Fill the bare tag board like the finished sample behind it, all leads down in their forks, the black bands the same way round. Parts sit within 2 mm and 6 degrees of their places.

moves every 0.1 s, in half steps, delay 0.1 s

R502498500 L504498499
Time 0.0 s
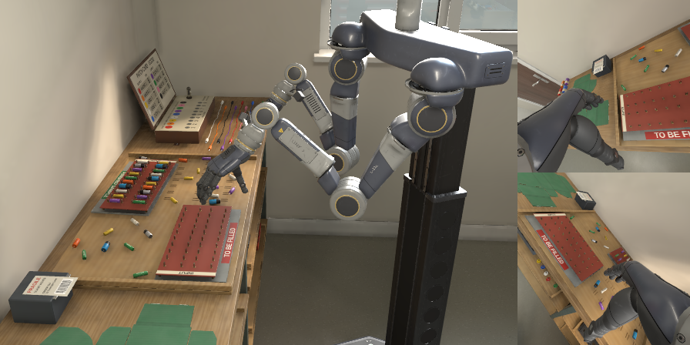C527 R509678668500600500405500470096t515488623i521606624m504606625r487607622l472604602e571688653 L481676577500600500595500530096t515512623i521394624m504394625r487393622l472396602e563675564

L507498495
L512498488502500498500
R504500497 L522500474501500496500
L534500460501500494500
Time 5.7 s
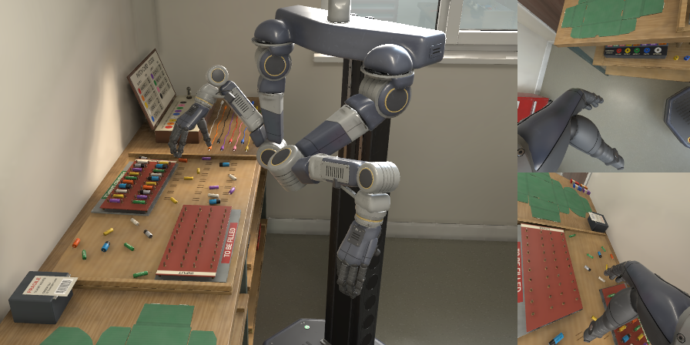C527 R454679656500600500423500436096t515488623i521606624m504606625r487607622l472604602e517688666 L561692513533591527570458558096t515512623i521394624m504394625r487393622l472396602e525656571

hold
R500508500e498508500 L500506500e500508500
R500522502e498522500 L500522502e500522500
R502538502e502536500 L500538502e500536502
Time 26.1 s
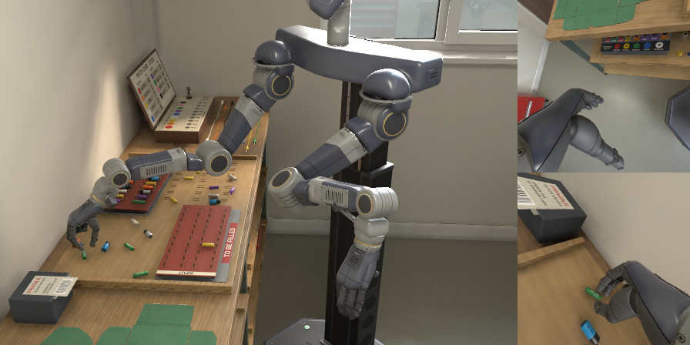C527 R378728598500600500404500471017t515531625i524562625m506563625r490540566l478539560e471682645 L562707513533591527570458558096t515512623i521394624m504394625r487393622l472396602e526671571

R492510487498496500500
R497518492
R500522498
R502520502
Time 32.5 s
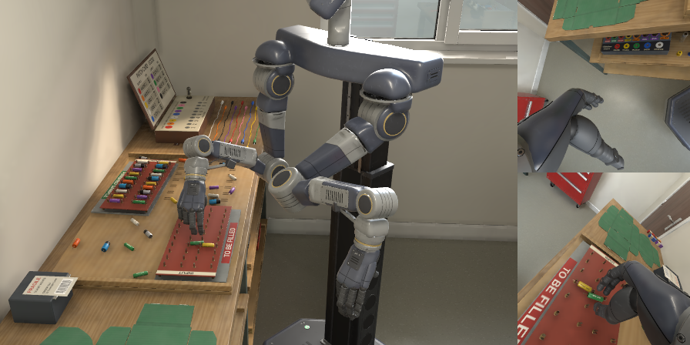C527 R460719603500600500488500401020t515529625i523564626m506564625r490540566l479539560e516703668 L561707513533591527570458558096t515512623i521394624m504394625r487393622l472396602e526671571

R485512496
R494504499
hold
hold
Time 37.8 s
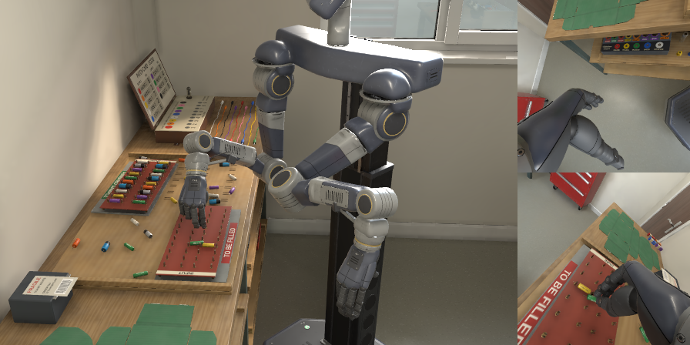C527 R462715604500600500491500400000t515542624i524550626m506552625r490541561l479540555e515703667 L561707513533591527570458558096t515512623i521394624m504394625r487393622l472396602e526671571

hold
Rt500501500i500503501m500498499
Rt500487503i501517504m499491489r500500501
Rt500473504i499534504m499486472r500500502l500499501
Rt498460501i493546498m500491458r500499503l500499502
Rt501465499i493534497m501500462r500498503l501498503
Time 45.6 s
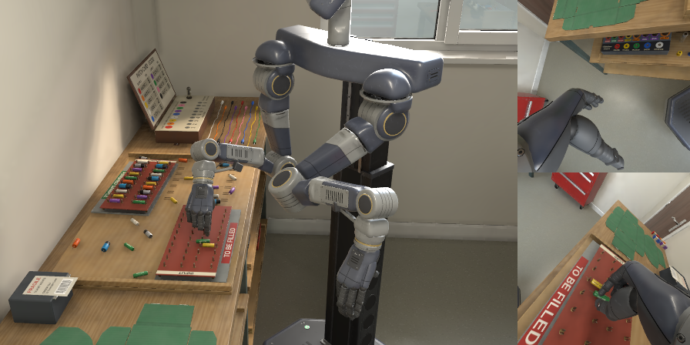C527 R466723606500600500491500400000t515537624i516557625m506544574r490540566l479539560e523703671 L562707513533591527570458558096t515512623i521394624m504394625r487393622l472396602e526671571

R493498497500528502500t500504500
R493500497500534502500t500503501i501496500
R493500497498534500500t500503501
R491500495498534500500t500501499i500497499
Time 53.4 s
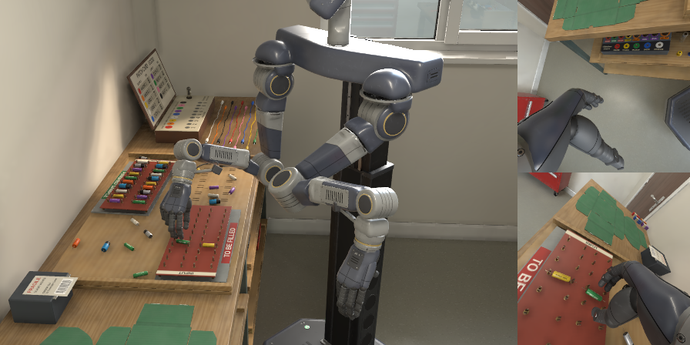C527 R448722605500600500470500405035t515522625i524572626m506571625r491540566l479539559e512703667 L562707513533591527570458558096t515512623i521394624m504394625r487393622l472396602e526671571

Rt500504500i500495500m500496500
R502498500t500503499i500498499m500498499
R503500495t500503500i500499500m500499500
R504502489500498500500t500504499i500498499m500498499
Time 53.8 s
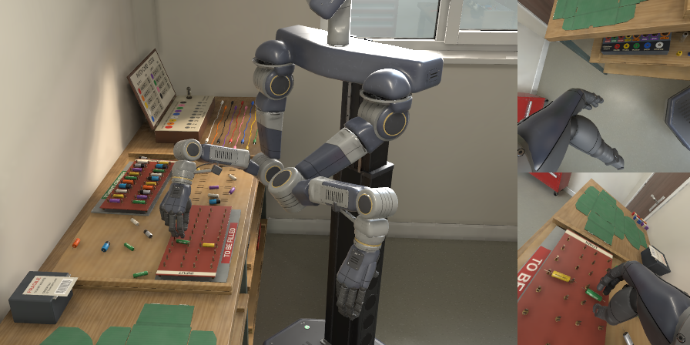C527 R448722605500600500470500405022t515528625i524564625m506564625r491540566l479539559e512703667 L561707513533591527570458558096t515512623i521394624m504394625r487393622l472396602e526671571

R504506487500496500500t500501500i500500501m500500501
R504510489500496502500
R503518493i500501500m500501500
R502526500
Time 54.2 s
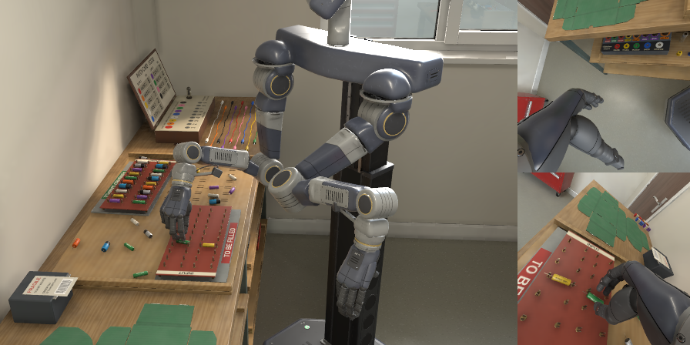C527 R448723602500600500472500404018t515530624i524564626m506564626r491540566l479539559e512703666 L561707513533591527570458558096t515512623i521394624m504394625r487393622l472396602e526671571

R502522502
R502514502
hold
R500502502
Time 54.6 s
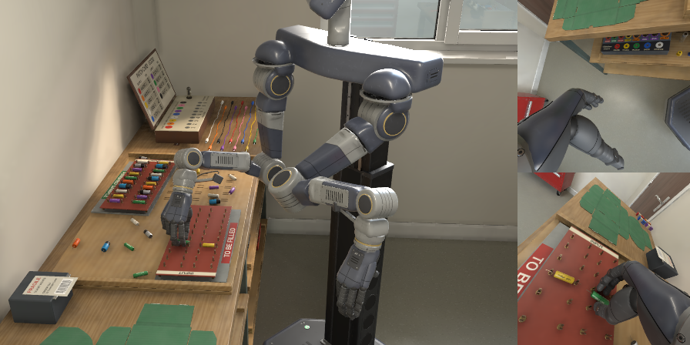C527 R448728602500600500472500404019t515530624i524564625m506564625r491540566l479539559e514703667 L562707513533591527570458558096t515512623i521394624m504394625r487393622l472396602e526671571

hold
hold
Rt500503500i500497500m500497500
Rt500504500i500496500m500496500
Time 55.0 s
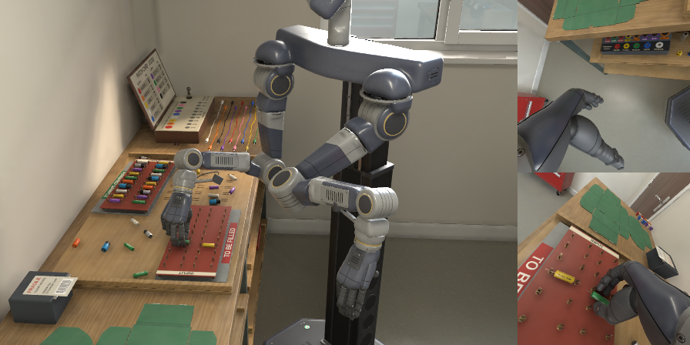C527 R448728602500600500472500404019t515530624i524564625m506564625r491540566l479539559e513703667 L562707513533591527570458558096t515512623i521394624m504394625r487393622l472396602e526671571

Rt500504500m500496500
R502500500t500505500i500496500m500496500
Rt500501500i500501500m500501500
Rt500505498i500498499m500498499r499501499l500501499
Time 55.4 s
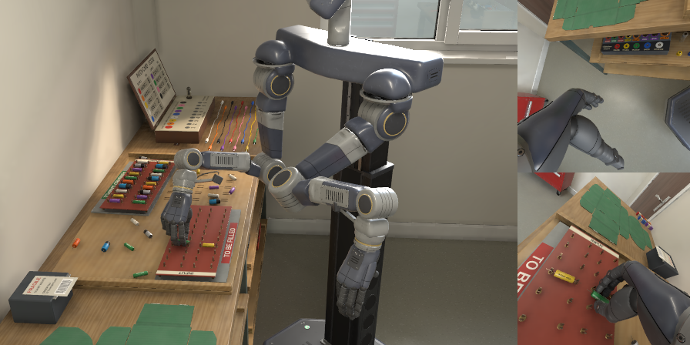C527 R448728602500600500472500404012t515533624i524560625m506560625r491540566l479539559e513703667 L562707513533591527570458558096t515512623i521394624m504394625r487393622l472396602e526671571

Rt500506498i499497499m500497499r500500497l501500498
R502500502r500500497l501500497
Rr500500497l501500497
Ri500498500r500500497
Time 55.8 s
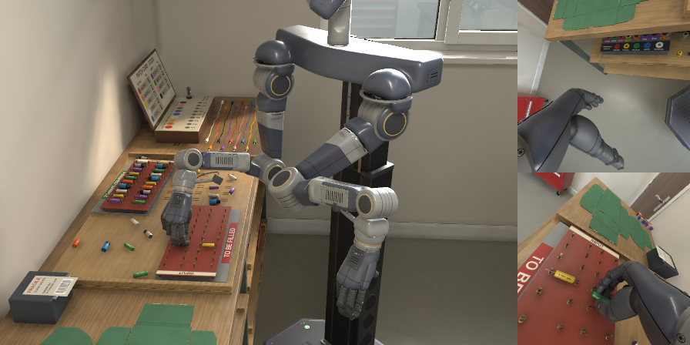C527 R448728602500600500472500404008t515536624i523559625m506559625r490540564l479539557e514703667 L561707513533591527570458558096t515512623i521394624m504394625r487393622l472396602e526671571

R501498504l500501498
R501494504r500501498
R502490502
R502490500
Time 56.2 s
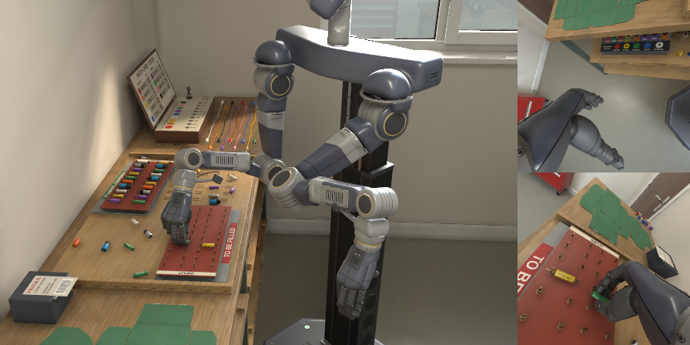C527 R448728603500600500472500404008t515535624i524559625m506559625r490540561l479540555e514703667 L562707513533591527570458558096t515512623i521394624m504394625r487393622l472396602e526671571

Rr499501499l500501499
hold
hold
R500482502
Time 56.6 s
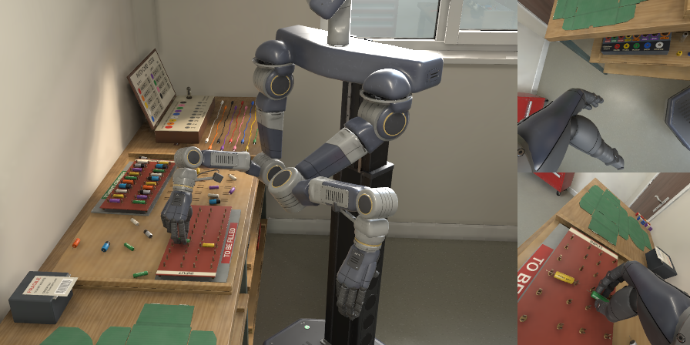C527 R448727602500600500472500404008t515535624i524559625m506559625r490541559l478541554e513703667 L562707513533591527570458558096t515512623i521394624m504394625r487393622l472396602e526671571

R502464502
R506456501500498500500
R514458502500494498500
R527470506500492498500
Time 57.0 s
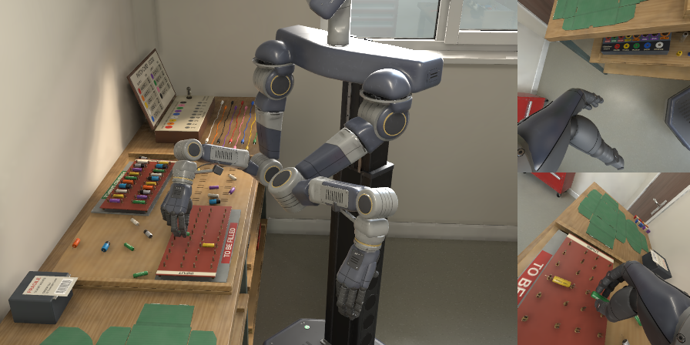C527 R449719602500600500473500404008t515535624i524559625m506559625r490541559l478541554e511703666 L562707513533591527570458558096t515512623i521394624m504394625r487393622l472396602e526671571

R540482508500490500500
R556490511500486500500
R565496512500484500500
R558504511500486500500
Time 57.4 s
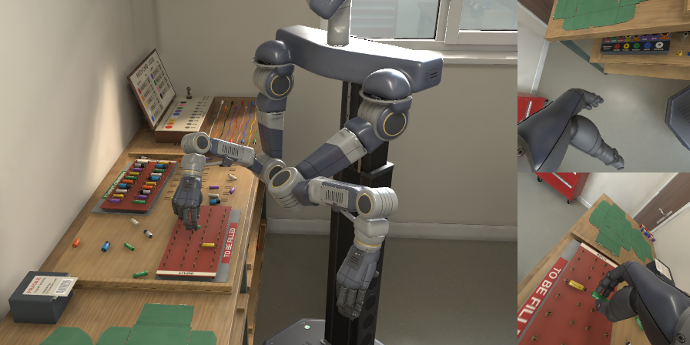C527 R457716604500600500480500402008t515535624i524559625m506559625r490541559l478541554e514703667 L561707513533591527570458558096t515512623i521394624m504394625r487393622l472396602e526671571

R546512509500488500500
R531522507500490500500
R519530505
R510526502500498498500
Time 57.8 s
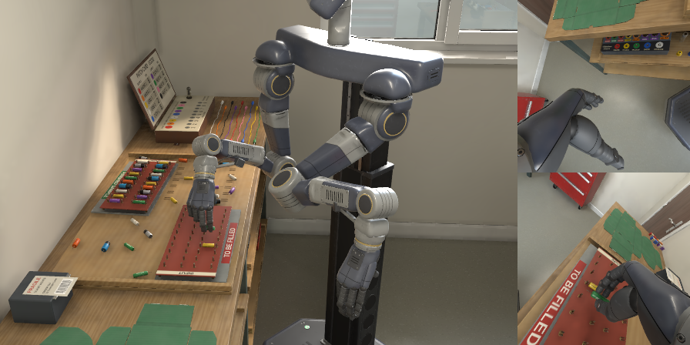C527 R468720606499600500490500400008t515535624i524559625m506559625r490541559l478541554e522703671 L562707513533591527570458558096t515512623i521394624m504394625r487393622l472396602e526671571

R504516501
hold
hold
hold
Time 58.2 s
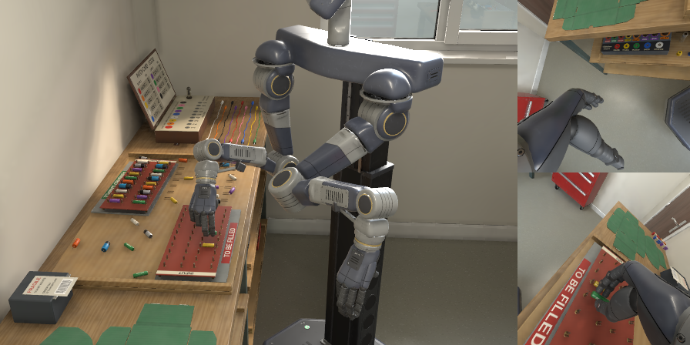C527 R468723606500600500491500400008t515535624i524559625m506559625r490541559l478541554e525702672 L562707513533591527570458558096t515512623i521394624m504394625r487393622l472396602e526671571

R500506500500494502500
R500512500500490502500
R500516500500492500500
R500516502
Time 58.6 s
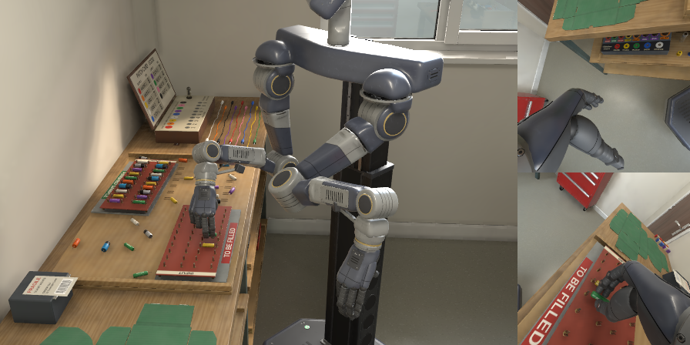C527 R468725606500600500495500400008t515535624i524559625m506559625r490541559l478541554e525703672 L562707513533591527570458558096t515512623i521394624m504394625r487393622l472396602e526671571

R500516502
R502512502
R502506502
Rt501503499i500497499
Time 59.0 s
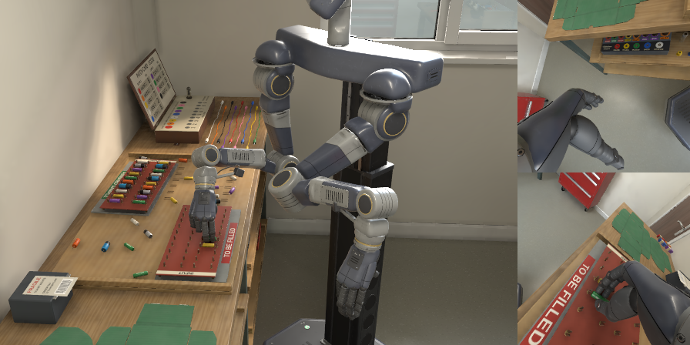C527 R468728606500600500496500400007t515536624i524558625m506558625r490541559l478541554e525702672 L562707513533591527570458558096t515512623i521394624m504394625r487393622l472396602e526671571

R502502502
hold
Ri499498499
hold
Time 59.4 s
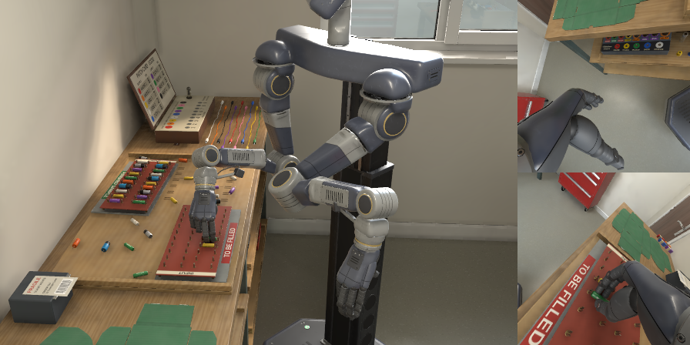C527 R468728606500600500496500400007t515536624i524558625m506558625r490541559l478541554e526702672 L562707513533591527570458558096t515512623i521394624m504394625r487393622l472396602e526671571

Rt501503500m500499500
Rt500501500i500499500m500499500
R500498502t500499500i501501500m500501500
Rt500498500i501502500m500503500
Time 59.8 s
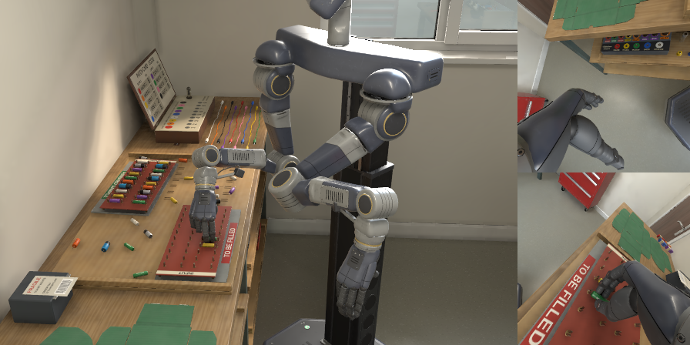C527 R468728606500600500496500400007t515535624i523558625m506558625r490541559l478541554e526702672 L562707513533591527570458558096t515512623i521394624m504394625r487393622l472396602e526671571

Rt500498500i500503500
R502500500i500502500
Rt500499500i500502500m500502500r500500502l500499501
Rt500498500i500502500m500502500l500498503
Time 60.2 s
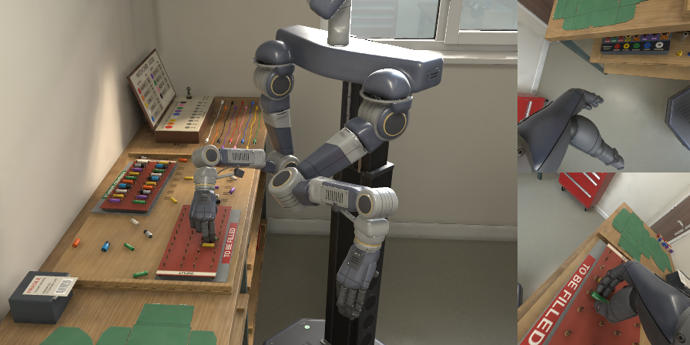C527 R468728606500600500496500400012t515533624i524561625m506560625r490541559l478541554e525702672 L562707513533591527570458558096t515512623i521394624m504394625r487393622l472396602e526671571

Rl500499504
Rm500502501r500500502
Rr500500502l501500502
R500498502r500500502
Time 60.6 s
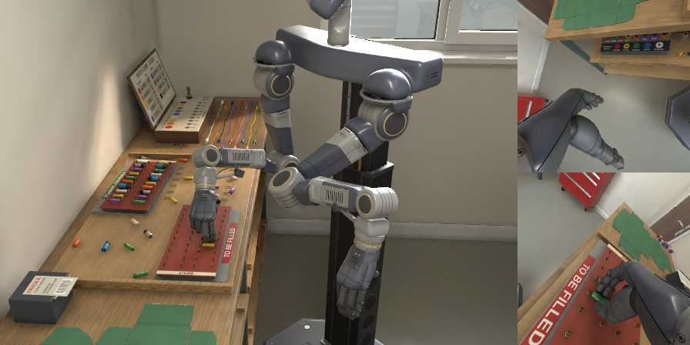C527 R468728606500600500496500400015t515532624i524562625m506562625r490541562l478540557e525702672 L562707513533591527570458558096t515512623i521394624m504394625r487393622l472396602e526671571

R501494504
R501490504r500499501
R500484502r500499501l500500501
R502474502r500500502
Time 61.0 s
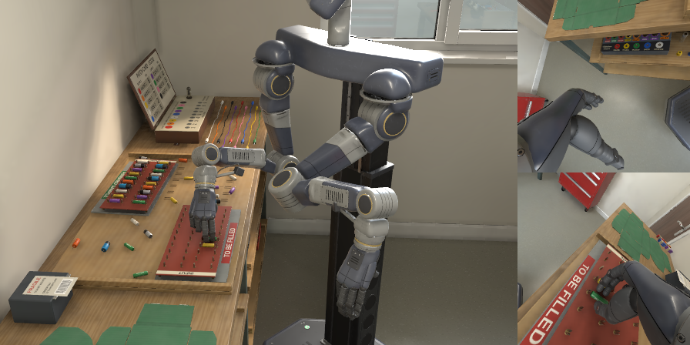C527 R468727606500600500496500400016t515532624i524563625m506563625r490541564l479539558e525702672 L562707513533591527570458558096t515512623i521394624m504394625r487393622l472396602e526671571

R502462502r500500502
R496458501500504500500
R488460500500510500500
R476468502500520500500
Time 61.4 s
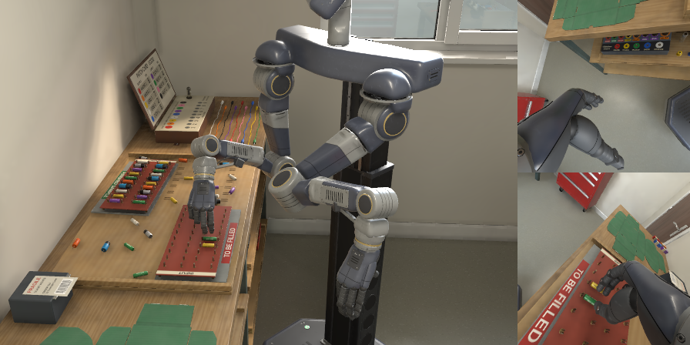C527 R467719606500600500494500400016t515532624i524563625m506563625r490540566l478539559e522703671 L562707513533591527570458558096t515512623i521394624m504394625r487393622l472396602e526671571

R464480502500530500500
R452492501500536500500
R441498501500536500500
R438498502500536500500
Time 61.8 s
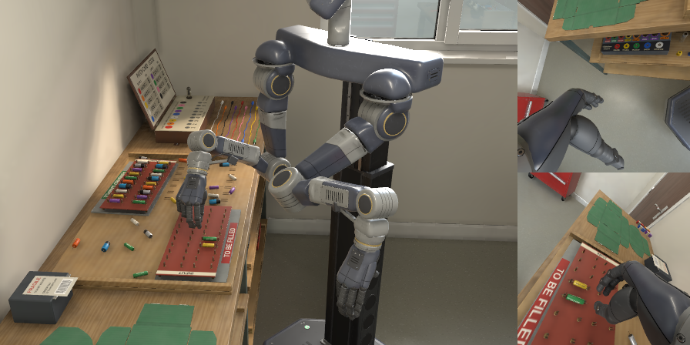C527 R458715606500600500471500404016t515532624i524563625m506563625r490540566l478539559e518703669 L562707513533591527570458558096t515512623i521394624m504394625r487393622l472396602e526671571

R436498502500538500500
R436500502500538502500
R438500502500538502500
R438498502500538502500
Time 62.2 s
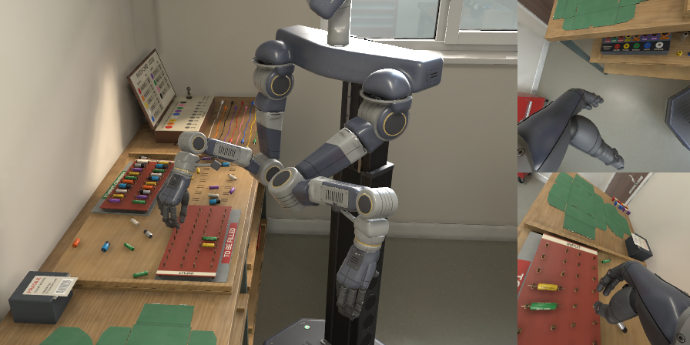C527 R444715606500600500445500416016t515532624i524563625m506563625r490540566l478539559e512703666 L561707513533591527570458558096t515512623i521394624m504394625r487393622l472396602e526671571

R438498502500536502500
R438498502500536500500
R438498502500538500500
R438498502500538502500e462490488
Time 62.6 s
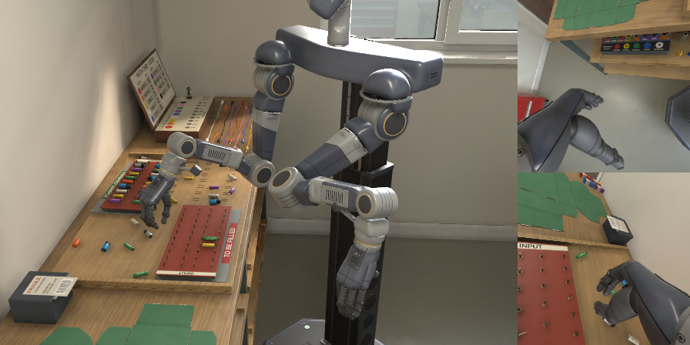C527 R429715606501600500424501435016t515532624i524563625m506563625r490540566l478539559e504702662 L562707513533591527570458558096t515512623i521394624m504394625r487393622l472396602e526671571

R438500502500536502500
R438502502498536502500
R439506499498538502500
R438516502500538502500
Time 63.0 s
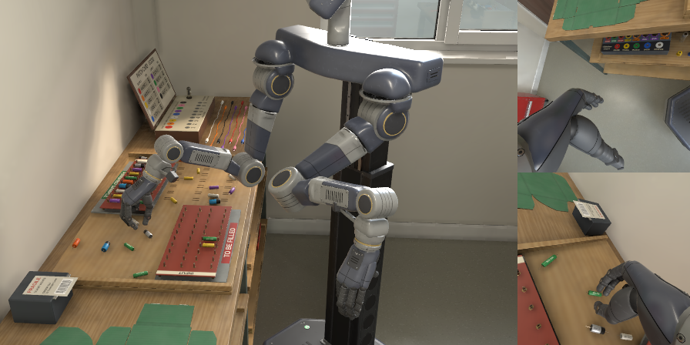C527 R415716606500600500409500459016t515532624i524563625m506563625r490540566l478539559e496699659 L561707513533591527570458558096t515512623i521394624m504394625r487393622l472396602e526671571

R438524502500538500500
R439530499500536500500
R439534501500536502500
R448532502500536502500
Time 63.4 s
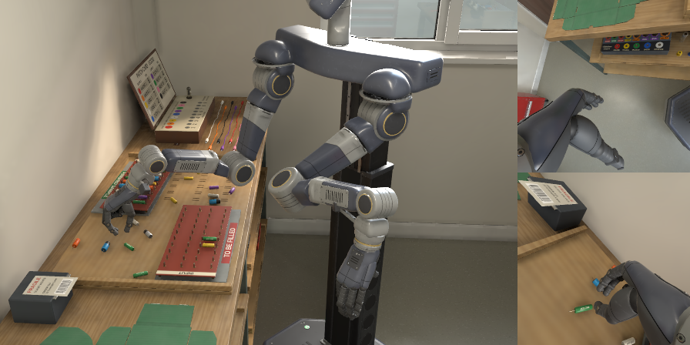C527 R401722606501600500401501486016t515532624i524563625m506563625r490540566l478539559e488695654 L561707513533591527570458558096t515512623i521394624m504394625r487393622l472396602e526671571

R460526502500532502500
R474518502500524502500
R486510500500514502500
R496504501500506500500
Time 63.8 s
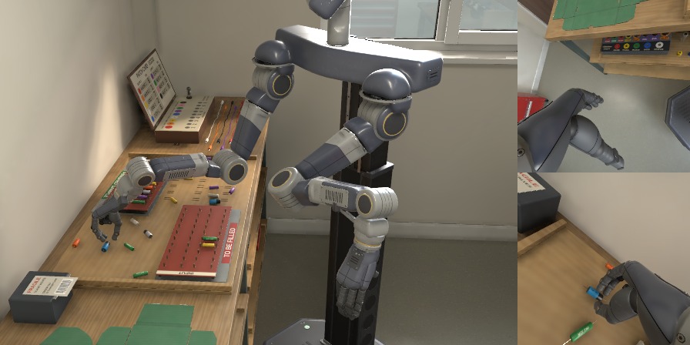C527 R393727606500600500400500508016t515532624i524563625m506563625r490540566l478539559e483692649 L561707513533591527570458558096t515512623i521394624m504394625r487393622l472396602e526671571

R500500502500502500500
R502498502
hold
R500500500t500496501i500504501m500503500
R492508499
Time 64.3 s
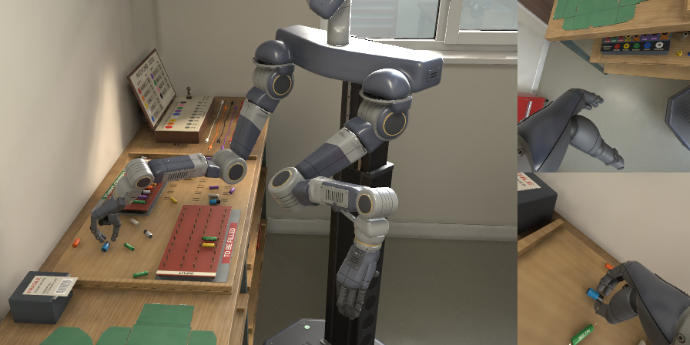C527 R392727606500600500400500509016t515532624i524563625m506563625r490540566l478539559e482691649 L562707513533591527570458558096t515512623i521394624m504394625r487393622l472396602e526671571

R483514497t500496500m500503500
R488522498i500501500
R498526500500502500500
R502522502
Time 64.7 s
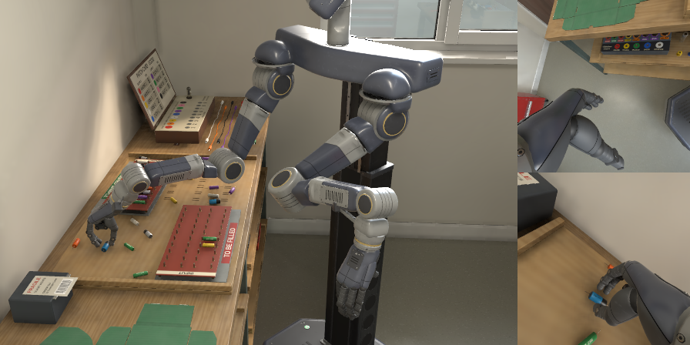C527 R389731605500600500400500509024t515528624i524566626m506566625r490540566l478539559e480690648 L561707513533591527570458558096t515512623i521394624m504394625r487393622l472396602e526671571

R504512501
R502506502
hold
hold
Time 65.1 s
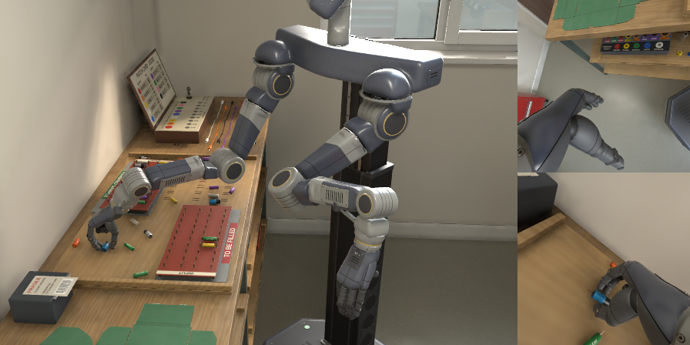C527 R389734605500600500401500510024t515527624i524566625m506566625r490540566l478539559e481690648 L562707513533591527570458558096t515512623i521394624m504394625r487393622l472396602e526671571

hold
Rt500505500i500495500m500495500
hold
Ri500494500m500495500
Rt500504500i500493499m500495499
Ri500493499m500495500
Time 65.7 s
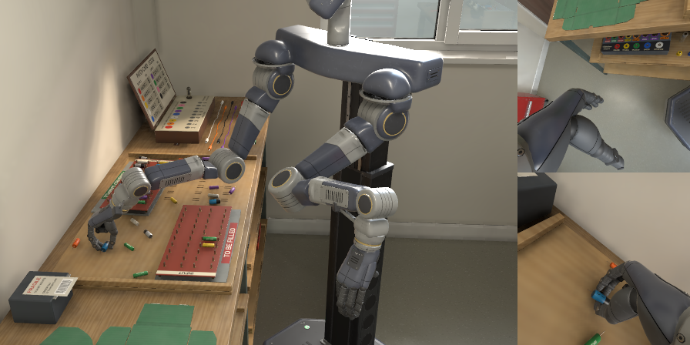C527 R389734605499600500401499510017t515531624i524564626m506562625r490540566l478539559e481690648 L561707513533591527570458558096t515512623i521394624m504394625r487393622l472396602e526671571

Rt500499500i499493499m500499500
Rt500502499i499498499m500499499
Rt501506498i499498499m500498498r500500498l501500498
R504500501r500500497
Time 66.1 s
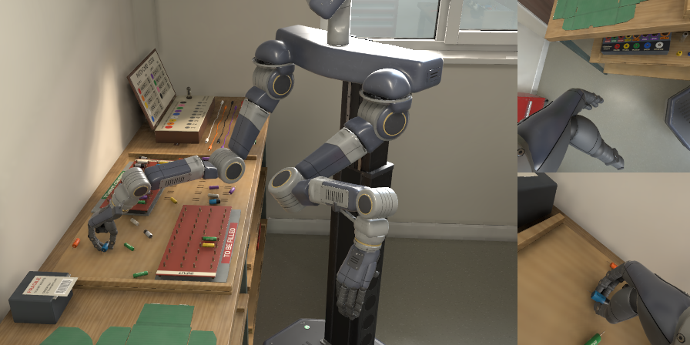C527 R389734605499600500401499510014t515530624i524560626m506560626r490540566l478539559e481690648 L562707513533591527570458558096t515512623i521394624m504394625r487393622l472396602e526671571

R504494501t501507498i499497499l501500497
R504480501t501506499m500497499r500500497
R502464502r500500497l500500498
R504452499500496500500l500501498
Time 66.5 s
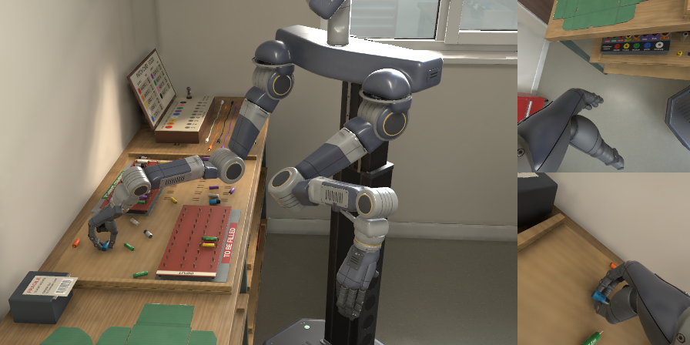C527 R390732605500600500401500510013t515532624i524560626m507560625r490540563l479539556e481690648 L561707513533591527570458558096t515512623i521394624m504394625r487393622l472396602e526671571

R508444499500492500500
R514442496500486500500r500501498l500501498
R523450492500476500500
R535462489500468500500
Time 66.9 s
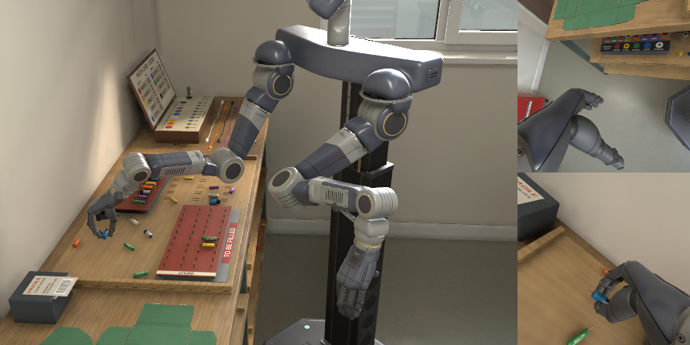C527 R391721604500600500400500504013t515532624i524560625m507560625r490541560l479540554e480690648 L562707513533591527570458558096t515512623i521394624m504394625r487393622l472396602e526671571

R544476485500466500500
R548486482500464500500
R548494480500464500500
R548498480500464498500
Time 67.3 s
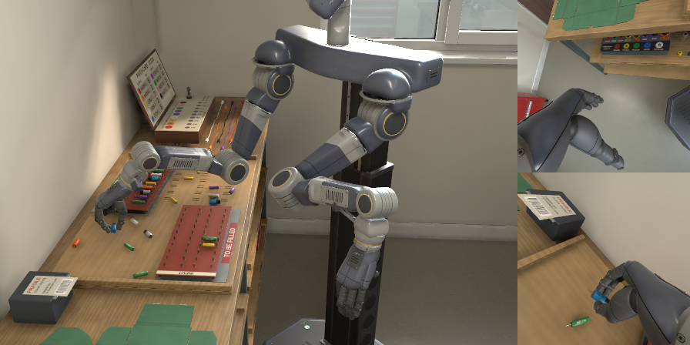C527 R400715601499600500402500479013t515532624i524560625m507560625r490541559l478541553e484693651 L562707513533591527570458558096t515512623i521394624m504394625r487393622l472396602e526671571

R548498482500464498500
R548500482498464500500
R550500482498464500500
R550498482500464500500
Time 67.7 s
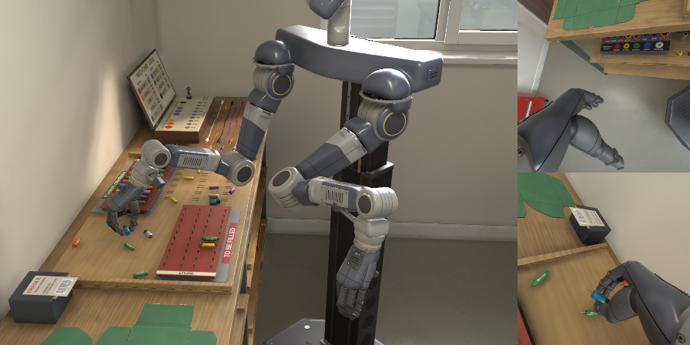C527 R409715597500600500410500456013t515532624i524560625m507560625r490541559l478541553e489696654 L561707513533591527570458558096t515512623i521394624m504394625r487393622l472396602e526671571

R548498482500464498500
R548500482500464498500
R548500482500464500500
R548498482500464500500
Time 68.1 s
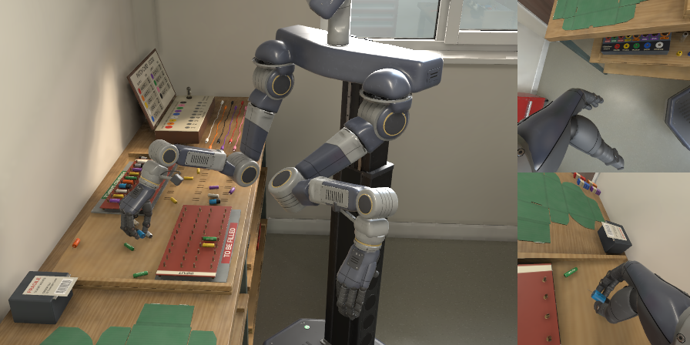C527 R420715593500600500428500430013t515532624i524560625m507560625r490541559l478541553e492697656 L562707513533591527570458558096t515512623i521394624m504394625r487393622l472396602e526671571

R550498482500464498500
R550500482500464498500
R548500480500464500500
R548498480500464500500
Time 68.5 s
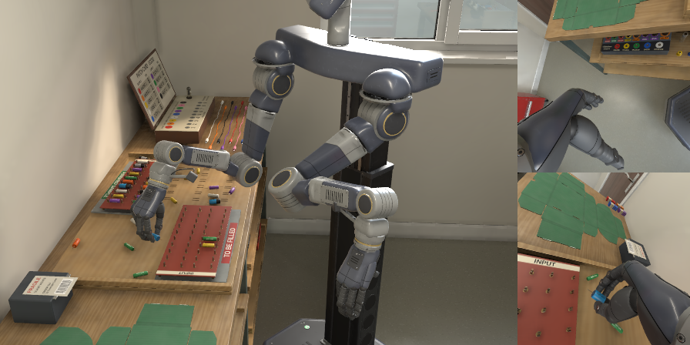C527 R431715588500600500450500413013t515532624i524560625m507560625r490541559l478541553e494698657 L562707513533591527570458558096t515512623i521394624m504394625r487393622l472396602e526671571

R548498482500464500500
R544502485500464500500
R538508486500466498500
R529518489500472498500
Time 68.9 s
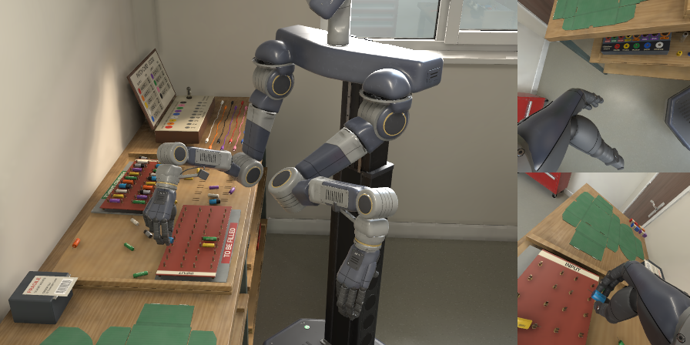C527 R441715584499600500476500403013t515532624i524560625m507560625r490541559l478541553e495698657 L562707513533591527570458558096t515512623i521394624m504394625r487393622l472396602e526671571

R517528495498482500500
R510532498498490500500
R504522501
R500510502
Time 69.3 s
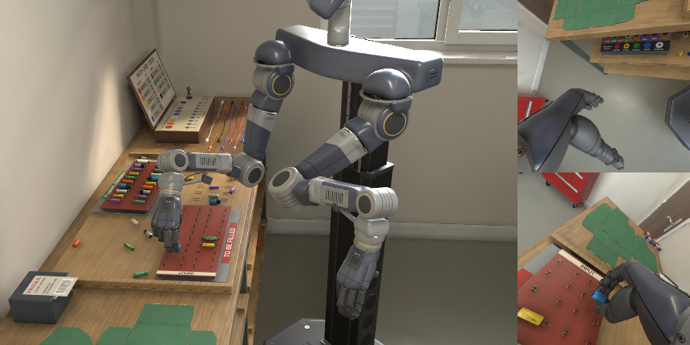C527 R445721582500600500491500400013t515532624i524560625m507560625r490541559l478541553e496699658 L561707513533591527570458558096t515512623i521394624m504394625r487393622l472396602e526671571

R500504502
hold
hold
hold
R504504499500496500500
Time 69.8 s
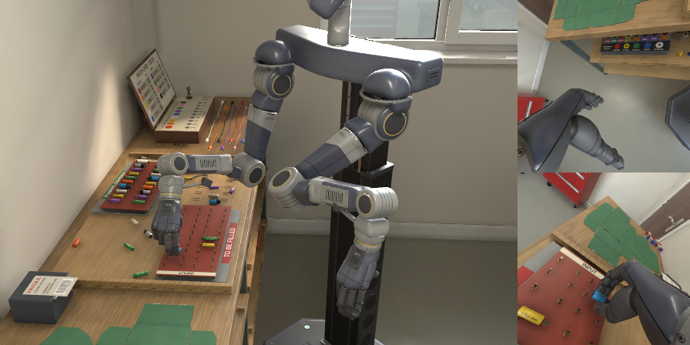C527 R445723583500600500491500400013t515532624i524560625m507560625r490541559l478541553e496699658 L562707513533591527570458558096t515512623i521394624m504394625r487393622l472396602e526671571

R504510497500490500500
R504514499500492500500
R502516502
R502514502
